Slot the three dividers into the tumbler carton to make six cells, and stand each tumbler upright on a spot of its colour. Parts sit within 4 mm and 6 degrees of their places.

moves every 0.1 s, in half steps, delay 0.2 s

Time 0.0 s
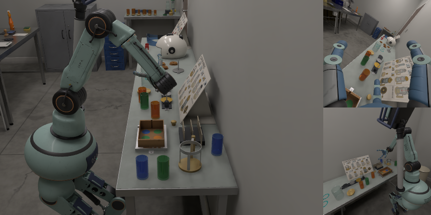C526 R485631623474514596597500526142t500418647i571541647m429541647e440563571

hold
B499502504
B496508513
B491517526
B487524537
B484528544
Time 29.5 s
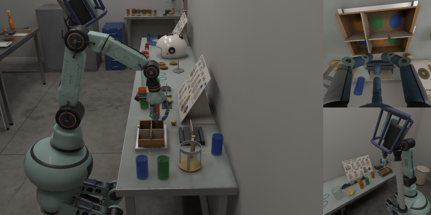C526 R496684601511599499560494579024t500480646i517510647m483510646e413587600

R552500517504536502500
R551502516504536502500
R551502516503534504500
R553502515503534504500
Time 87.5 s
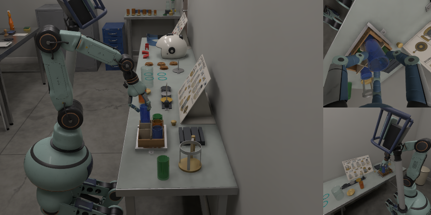C526 R475680616531595506593469520048t500468645i528516646m472515646e381584593

R498540499
R498528499
R500520500
R500514500
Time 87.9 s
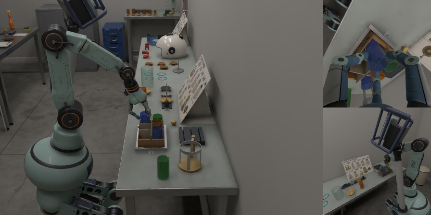C526 R475690616531595506593469520048t500468645i528516646m472515646e386583595

R500506500
hold
Ri488496496m511498496
hold
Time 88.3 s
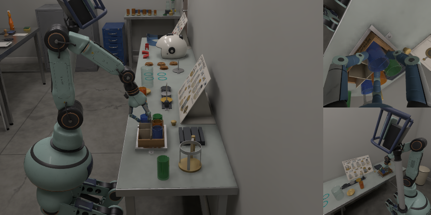C526 R475692616531595506593469520048t500469645i528517646m472516645e387583595

Rt500502500i491497498m509498498
Rt500501500i497499499m503499500
Rt500499500i501501500m499500500
Rt500497500i503502500m497501500
Rt500495500i503502500m496502500
Rm497502500
Rt500497500i502501500m497502500
Rt500498501m498502501
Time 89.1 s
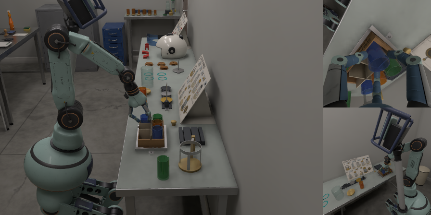C526 R475692616531595506593469520055t500465645i531519646m469517646e387583595

R500498500t500498501i502501501
R500486500t500498501
R500470500
R500452500t500499500
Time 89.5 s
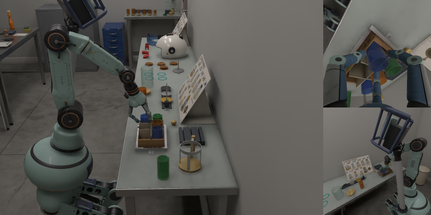C526 R475691616531595506593469520061t500462646i533520647m466519647e386583595

R505440496500504500500
R521438477500512500500t500499500
R541444458499520502500
R556468437497524501500
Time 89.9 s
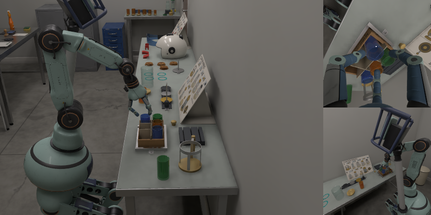C526 R477679614531595505593468516062t500461646i534520647m466519647e381584594

R566492424498522499500m499500500
R565502417499522497500
R563504411497522496500
R558502409497522496500
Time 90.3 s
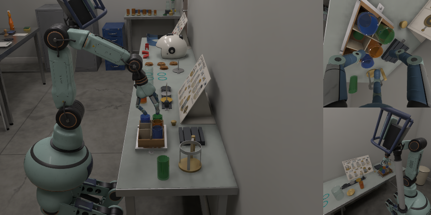C526 R490675599531595500595469500063t500461646i534520647m466519647e390583600

R553502406497524496500
R546502402496524495500
R536502399496524495500
R524502395497524496500
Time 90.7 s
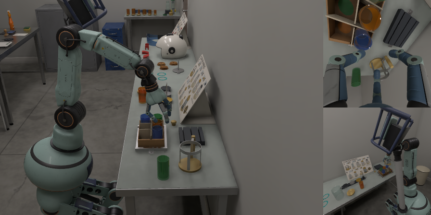C526 R502675578533594493593467485063t500461646i534520647m466519647e403585601

R514504394497524496500
R499504393497522494500
R485502392497522494500
R477500395498522495500
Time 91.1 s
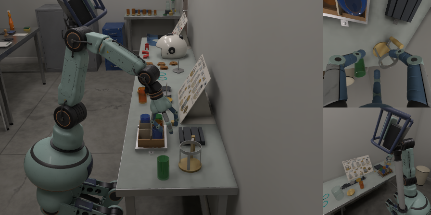C526 R505675555534593487588464469063t500461646i534520647m466519647e411586599

R474500395497522496500
R475506403497520496500
R477512415498518495500
R485520447497514496500
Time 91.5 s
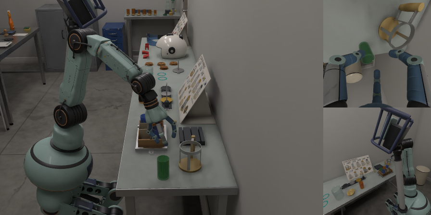C526 R500675533534592481581461456063t500461646i534520647m466519647e416588595

R493522478496510498500
R498518495
hold
R500502500
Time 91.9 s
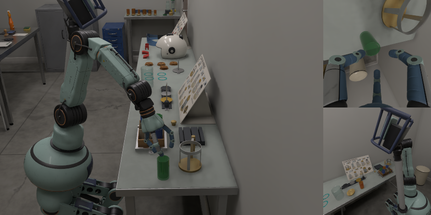C526 R498680525535591477576459450063t500461646i534520647m466519647e418588592

hold
hold
R500514504501502498500
R498528508
R499544506499500497500
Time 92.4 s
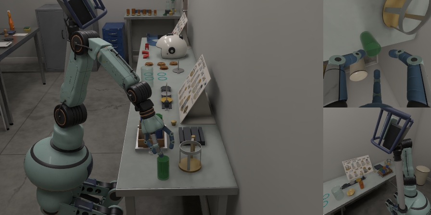C526 R498680525535591477576458450063t500461646i534520647m466519647e418588592

R500554504
R499548502
R500532500
R500516500
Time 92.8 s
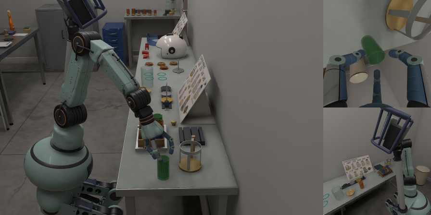C526 R498690527536590477575457450063t500461646i534520647m466519647e421590590

hold
hold
hold
Rt500511500i490494500m510495500
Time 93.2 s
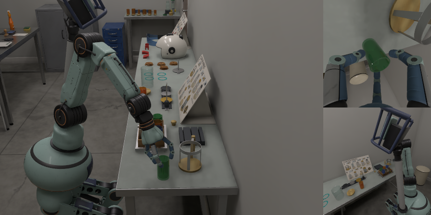C526 R498693527536590477575457450063t500461646i534520647m466519647e422590589

Rt500503500i496497499m504498499
Rt500503500i497498500m503498500
Rt500505500m501500500
Rt500505500m500501500
Rt500505500
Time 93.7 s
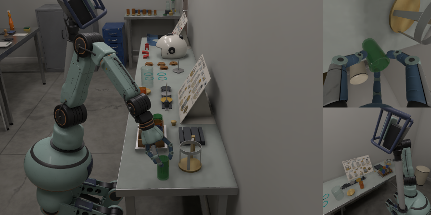C526 R498693526536590477575457450052t500467647i530517647m470517647e422590589

Rt500501499i494496498m505497498
Rt500505498i489494497m511493497
Rt500508497i485492495m514491495
Ri487493496m513493496
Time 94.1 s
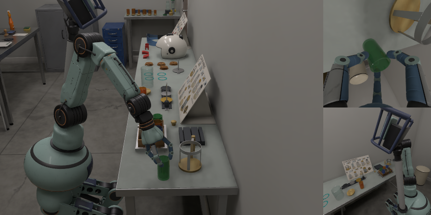C526 R498693526536590477575457450049t500469646i529516646m471517646e422590589

Ri487494496
hold
hold
R500488500
R500470500
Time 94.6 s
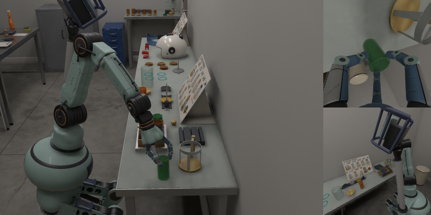C526 R498693526536590477575457450047t500470646i528516646m471516646e422590589

R500444500
R502422501
R503408506502498501500
R505406516502496501500
